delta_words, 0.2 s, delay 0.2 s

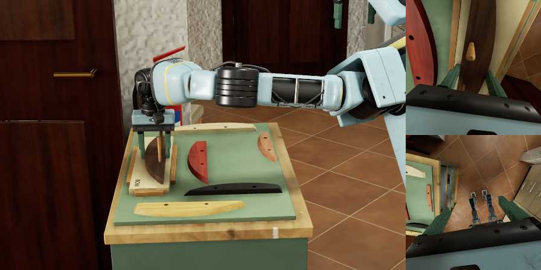R 436 404 1992, 0 100 0, 90 0 44, 110. L -153 693 1714, -2 100 1, -100 -2 -1, 57. Base. Camera 737, -1 35 94, 100 3 0

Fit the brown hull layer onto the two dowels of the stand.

R right 0 L right 0 tipaway 0 open 15 B500500500
